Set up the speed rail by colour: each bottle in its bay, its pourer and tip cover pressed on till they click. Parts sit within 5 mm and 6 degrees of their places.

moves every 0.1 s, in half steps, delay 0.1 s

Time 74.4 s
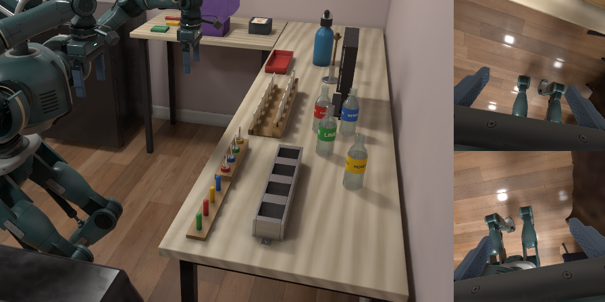C529 R417617541500600501483501402110e357585501 L474634632500600500482500402110e419592681

hold
R500496500 L500496500
R500486500e500486500 L500486500e500486500
R500472500e500470500 L500472500e500470500
R500460500e500460500 L500460500e500460500
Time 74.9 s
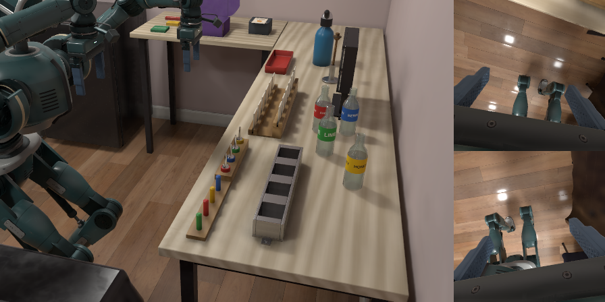C529 R417615541500600501482501402110e357584501 L474632632500600500482500402110e419591681

R500452500e502458502 L500452500e500458498
R500448500e502456502 L500448500e500456496
R500454500e500458502 L500454500e500458498
R500460500e500458500 L500458500e500458500
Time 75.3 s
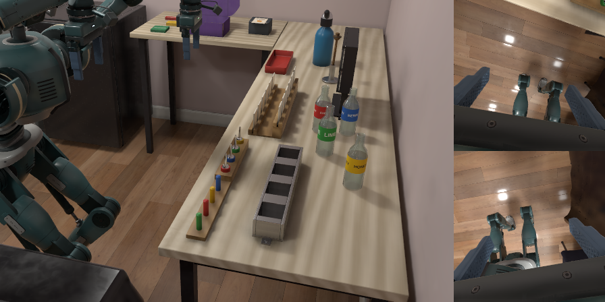C529 R417605541500600501483501402110e358575501 L474621632500600500482500402110e419582681

R500462500e500458500 L500460500e500458500
R500460500e500458500 L500460500e500458500
R500460500e500460500 L500460500e500460500
R500460500e500460500 L500462500e500460500
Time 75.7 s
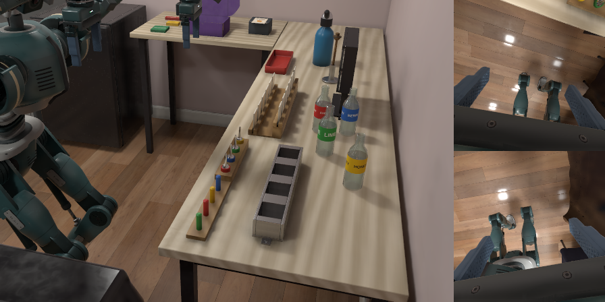C529 R417596541500600501482501402110e357566501 L474612632500600500482500402110e419573680

R500460500e500460500 L500462500e500460500
R500458500e500460500 L500460500e500460500
R500460500e500460500 L500460500e500460500
R500464500e500462498 L500464500e502462502
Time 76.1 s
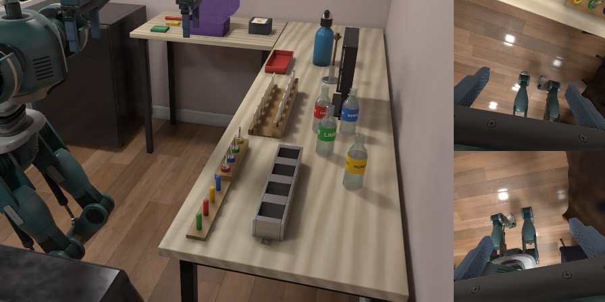C529 R417587541500600501482501402110e357557501 L474604632500600500482500402110e419564680

R500472500e498462496 L500472500e502462504
R500484500e498474496 L500484500e502474504
L500494500
hold
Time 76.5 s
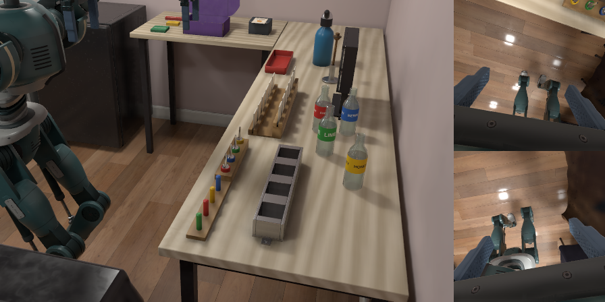C529 R416582541500600501483501402110e357549501 L474599632500600500482500402110e419557681

hold
hold
hold
B504498500
B512494499
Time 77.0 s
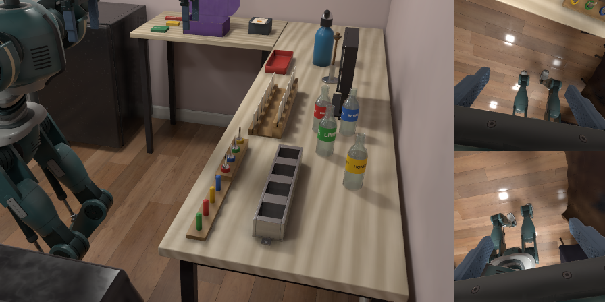C529 R416582541500600501482501402110e357549501 L474599632500600500482500402110e419557681

B521490498
B529486497
B536482496
B543479495
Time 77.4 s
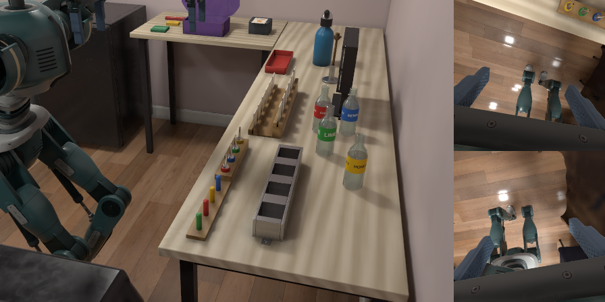C529 R423582536500600501482501402110e364549495 L481599626500600500482500402110e426557676

B549476495
B554474494
B558472494
B561470494
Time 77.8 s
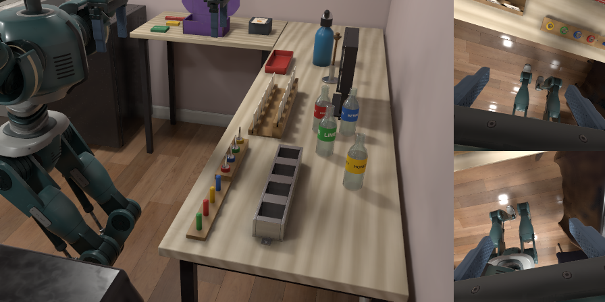C529 R440582521500600501480501402110e380549482 L500599610500600500480500402110e446557661

B563469494
B563469493
B562470493
B560471493
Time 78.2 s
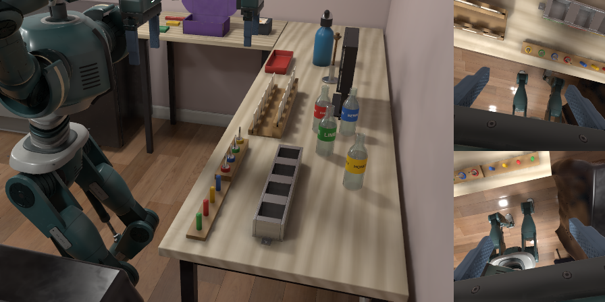C529 R463582501500600501479501402110e402549463 L524599589500600500478500402110e471557641

B557472494
B553474495
B548476495
B542479495
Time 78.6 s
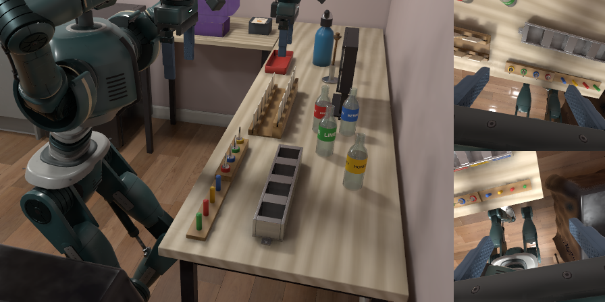C529 R483582482500600501477501403110e421549445 L546599569500600500477500403110e493557622

B535483496
B528487497
B520491498
B511494499
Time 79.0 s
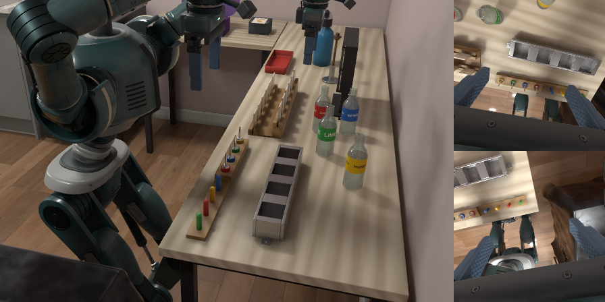C529 R496582470500600501476501403110e434549434 L560599556500600500475500403110e508557610

hold
hold
hold
hold
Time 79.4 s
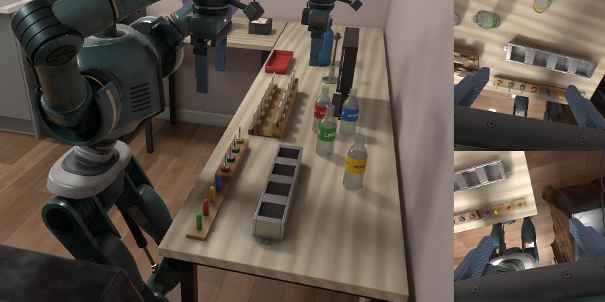C529 R498582468500600501475501403110e436549432 L562599554500600500475500403110e510557607

hold
hold
hold
hold
L496506510500498500460
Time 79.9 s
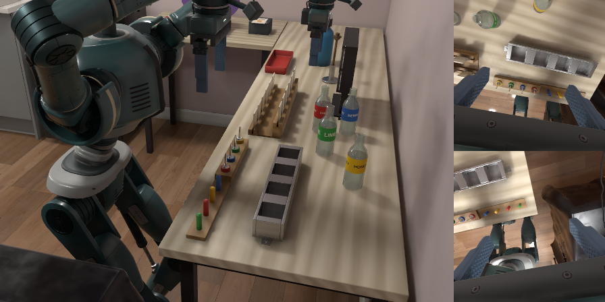C529 R498582468500600501475501403110e436549432 L562599554500600500475500403110e510557607

L489512522500494500460
L482522541500490500460
L475532559500486500460
L469538573500482500460
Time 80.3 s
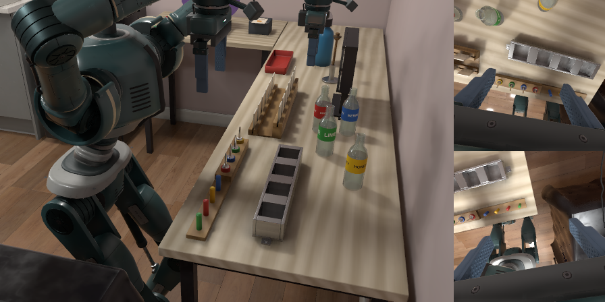C529 R498582468500600501475501403110e436549432 L560601559500600500479500402090e509557613

L464542578500480500462e468512587
L462544580500480500500
L462544580500480502500e472540587
L467540575500482502500e474548579
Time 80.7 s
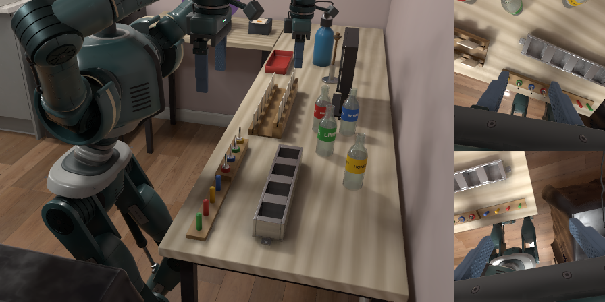C529 R498582468500600501475501403110e436549432 L552610575500600500493500400054e502560632

L471536565500484500500e471538565
L478524547500488500500
L487514529500492500500
L495508514
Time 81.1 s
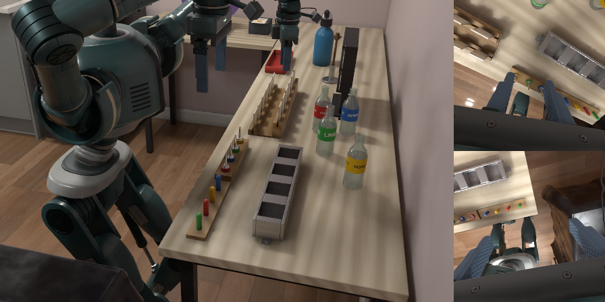C529 R498582468500600501475501403110e436549432 L546617589500600499505499400043e497569646

hold
hold
hold
R501506488500504500500 L510504508500498500500
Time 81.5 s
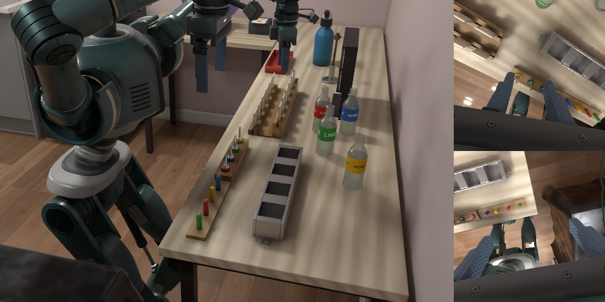C529 R498582468500600501475501403110e436549432 L545619591500600500507500400043e496570648

R499516472500510500500 L521512521500496500500e508518504
R500532448500518500500e494538464 L540526538500492502500e512530509
R501542426500524500500 L558536555500488500500
R502552410500530500500 L567542565500486500500
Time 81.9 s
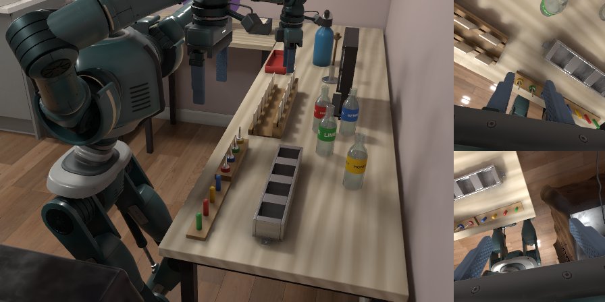C529 R498587460500600501466501406110e435553428 L551622597500600499511500401043e497573649

R500554408498532500500 L571544567502484500500e518534501
R500554406498532500500e480558459 L573546571502484500500
R500554406500532500500 L573546571500484500500
R500552408500530500500 L573546569500484498500
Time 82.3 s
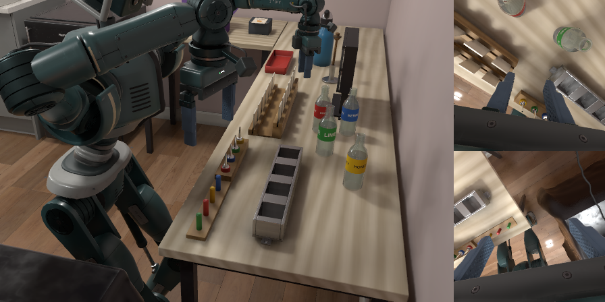C529 R498599440500600501445500416110e430565419 L567632612499600500522500403043e501580649

R500546418498528500500 L573544567500484498500
R501534440498520500500 L571542565500486498500e537530472
R500522464500512500500 L563540561502488498500
R501510484500506500500 L548530544502490498500
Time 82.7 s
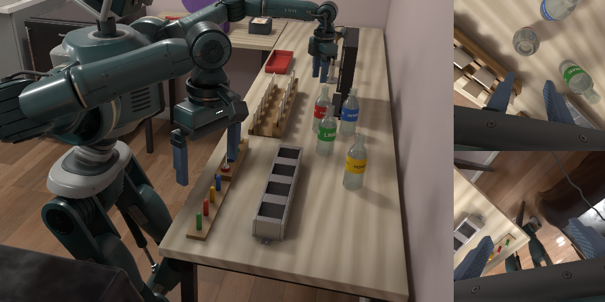C529 R498608425500600500431500427110e427574413 L582641626499600500533500406043e508585644

R500502494 L531516527500494498500
L516506511
hold
hold
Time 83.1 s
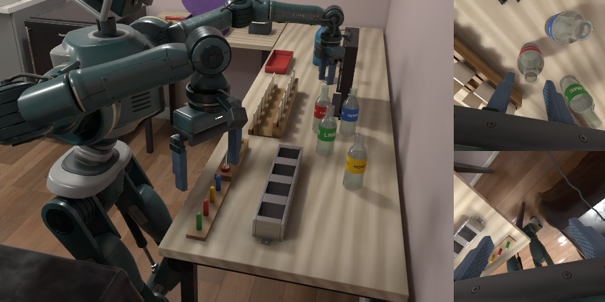C529 R498608423500600500430500429110e427575413 L588645631500600500537500407043e512589639

hold
L500510498
L500524496
L500538496
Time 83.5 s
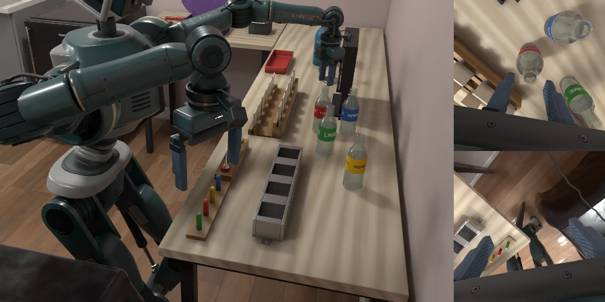C529 R498608423500600500430500428110e427575413 L588646631500600500537500407043e512589639

L500546498
L500538500
L500526500
L500512498
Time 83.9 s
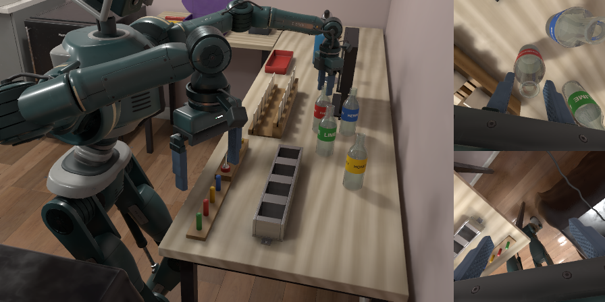C529 R498608423500600500430500428110e427575413 L588654631500600500537500407043e513592640

hold
L500500500
L500500500500500500460
L500500500500500500460
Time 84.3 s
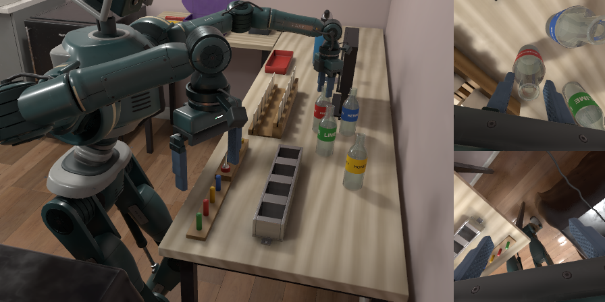C529 R498608423500600500430500428110e427575413 L588655630500600500537500407042e513593640

L500500500500500500462
hold
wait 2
L500498500
L500486500
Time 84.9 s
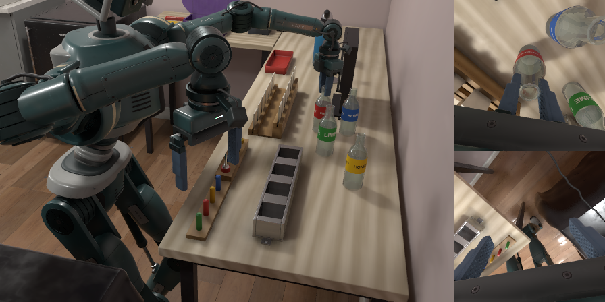C529 R498608423500600500430500428110e427575413 L588655630500600500537500407025e513593640

L498472498
L485460481
L468456462
L451466442
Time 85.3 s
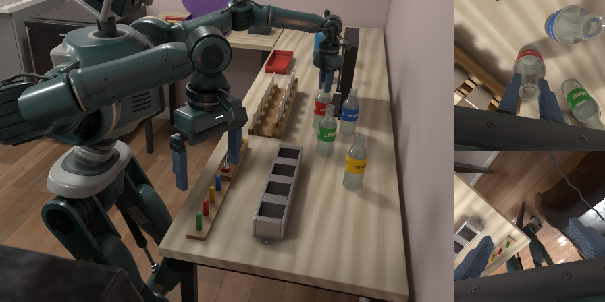C529 R498608423500600500430500428110e427575413 L586651629500600500537500407025e512591641

L437478425
L436482417500498502500e477480519
L438476413e486478507
L442472411e492480500
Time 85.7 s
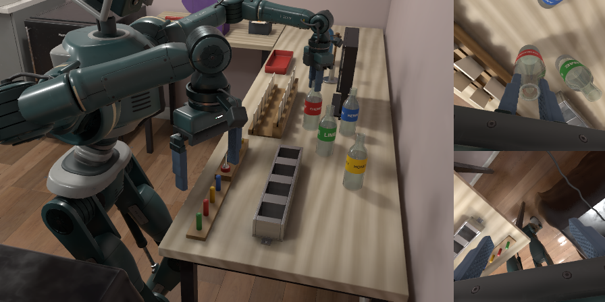C529 R498608423500600500430500428110e427575413 L574645614500600500537500407025e506587646

L444470411e498478492
L446472407
L448478406
L454488404
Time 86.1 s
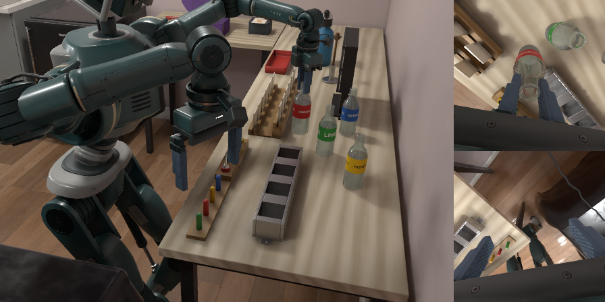C529 R498608423500600500430500428110e427575413 L562639595500600500538500407025e506582645

L460496402
L465498398e526474447
L469498396
L471498395
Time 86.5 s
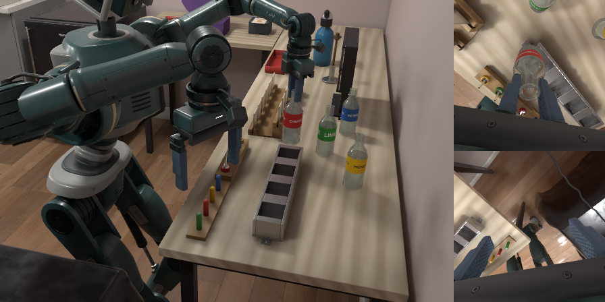C529 R498608423500600500430500428110e427575413 L553638574500600500538501407025e511577636

L475500395
L481500401e526484423
L484500409e519486427
L489500433498498498500
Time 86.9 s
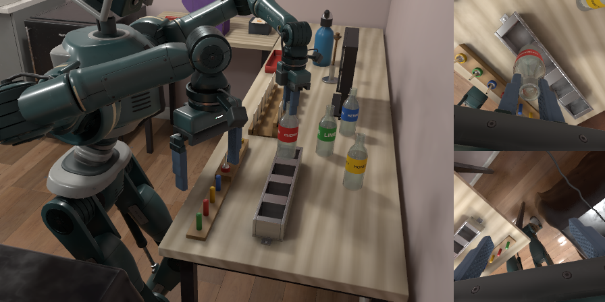C529 R498608423500600500430500428110e427575413 L547638551499600500538501407025e517574620

L494500458
L497500482500500500500
hold
hold
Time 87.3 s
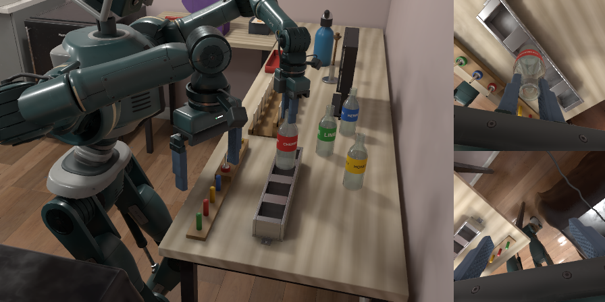C529 R498608423500600500430500428110e427575413 L546638541500600500538500408025e519573611

hold
hold
L500508502
L500516502
L500520502
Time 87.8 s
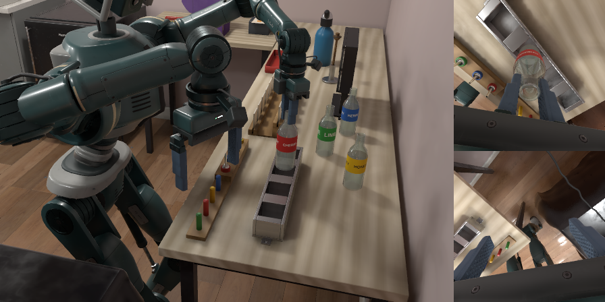C529 R498608423500600500430500428110e427575413 L546639541500600500538500408025e519573611

L500522502
L500530500
L500540500
L500544500
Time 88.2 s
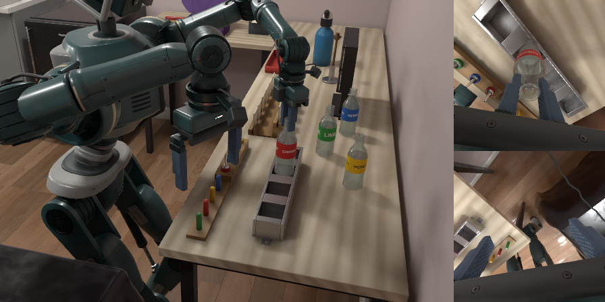C529 R498608423500600500430500428110e427575413 L546645542500600500538500408025e520575611

L498544500
L500534500
L500522500e502504496
hold
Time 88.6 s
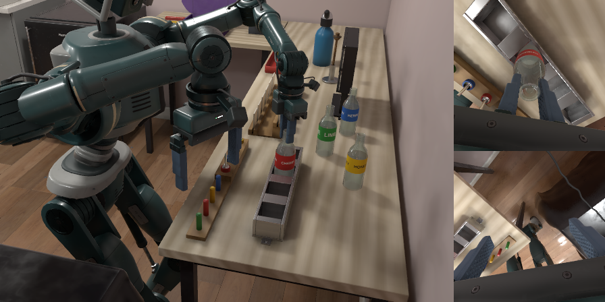C529 R498608423500600500430500428110e427575413 L546654542500600500538500408025e522580611

L500502500
hold
hold
L500502500500500500516
hold
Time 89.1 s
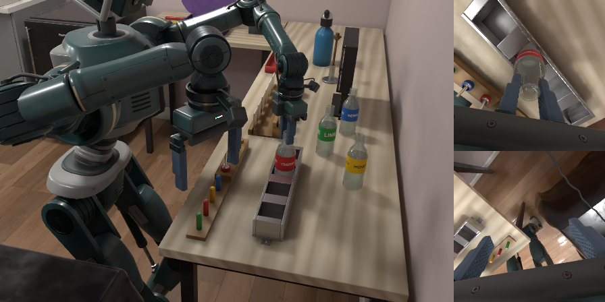C529 R498608423500600500430500428110e427575413 L546654542500600500538500408027e522579610

hold
hold
L500492500
L500480500
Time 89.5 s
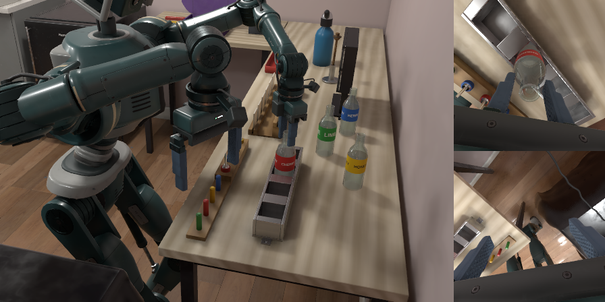C529 R498608423500600500430500428110e427575413 L546654542500600500538500408041e522579610

L500462500
L500442500
L506440508500500500503
L515454519
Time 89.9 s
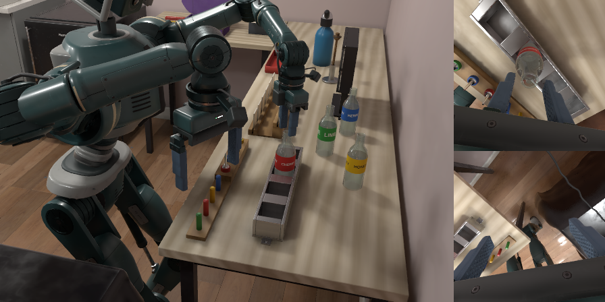C529 R498608423500600500430500428110e427575413 L546645542500600500538500408042e521576611

L530474539500504500500
L549492562500510500500e492506538
L561502577500512500500e492512542
L564508583500512500500e494518540
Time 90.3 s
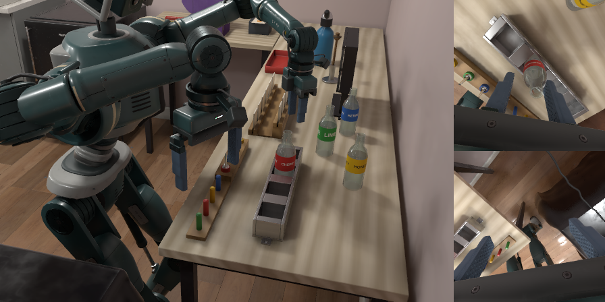C529 R498608423500600500430500428110e427575413 L554640552500600500534500406044e519575617

L566512583500510500500e494522538
L566512583502510500500e497522530
L566510583502510500500e497520522
L566510583500510500500e499520518
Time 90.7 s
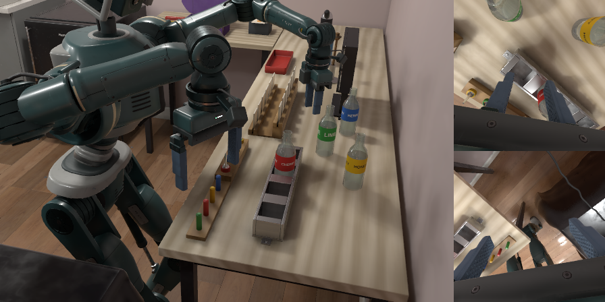C529 R498608423500600500430500428110e427575413 L568642570500600500526500403044e518580625

L562510579500510500500e501520512
L559510575500510498500e506518504
L547508560500510498500
L532504542
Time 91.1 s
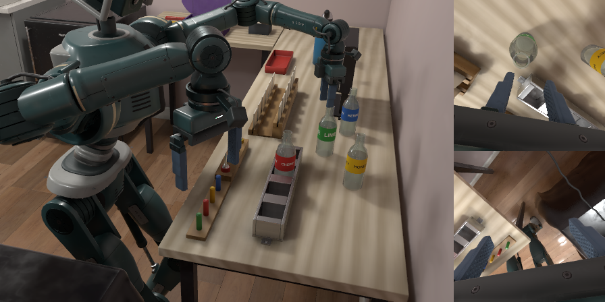C529 R498608423500600500430500428110e427575413 L581644586500600499519499402044e518584628

L517502521502502500500
L508500506
L502500500
hold
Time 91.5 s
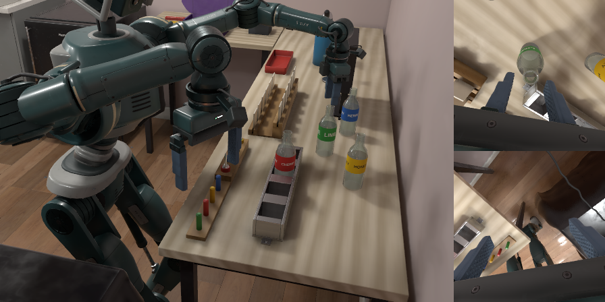C529 R498608423500600500430500428110e427575413 L584645590500600500517500401044e519586627

hold
L498510498
L498524496
L500540496
L500546498
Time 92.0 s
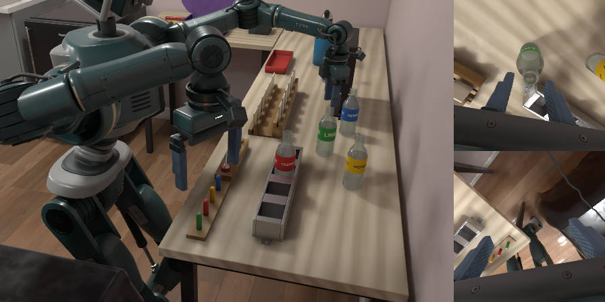C529 R498608423500600500430500428110e427575413 L584647590500600500517500401044e519587627

L500538500
L500524500
L500512500
hold
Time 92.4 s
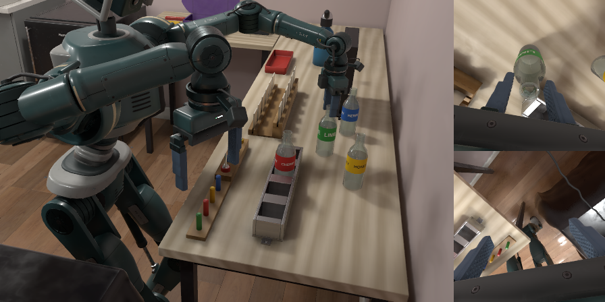C529 R498608423500600500430500428110e427575413 L584655590500600500517500402044e520590627

hold
L500500500500502500460
L500500500500502500460
L500500500500500500460
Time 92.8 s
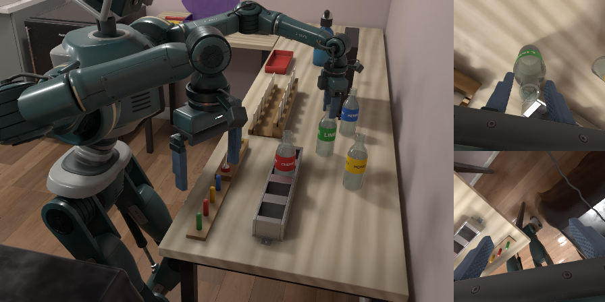C529 R498608423500600500430500428110e427575413 L584656590500600500517500401042e520590627

L500500500500498500467
hold
hold
L500498500
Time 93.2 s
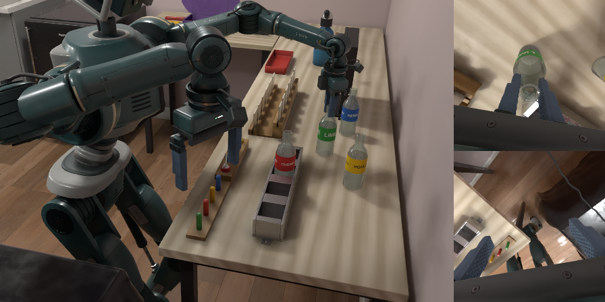C529 R498608423500600500430500428110e427575413 L584656590500600500517500402025e520590627

L500486498
L498468498
L487444487
L469428477500502500500
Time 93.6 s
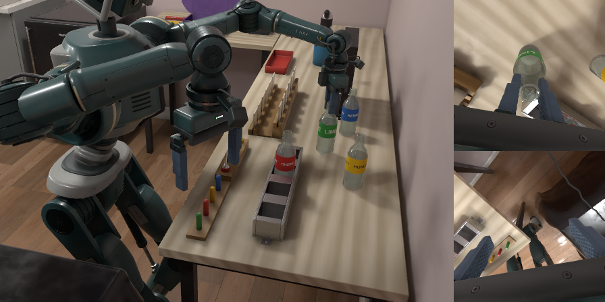C529 R498608423500600500430500428110e427575413 L584651590500600500517500402025e519589627

L448430462e479458515
L430446449e477460517
L419468440500502500500e481472515
L415484436e485480511
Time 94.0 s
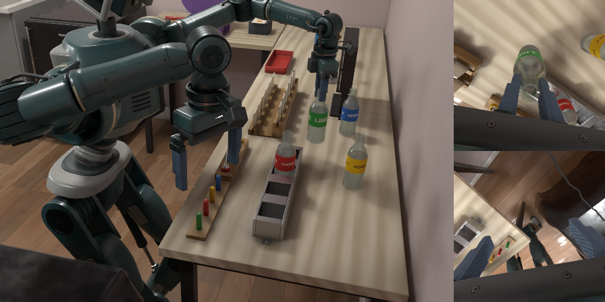C529 R498608423500600500430500428110e427575413 L572638580500600500516500401025e516581630

L417496438e492484504
L425502442e496488498
L444504457e498492496
L465502472498502500500
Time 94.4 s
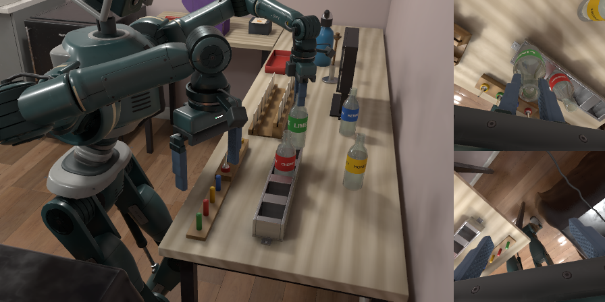C529 R498608423500600500430500428110e427575413 L555638568500600500515500401025e514578631

L485500487
hold
hold
L500508502
L498518504
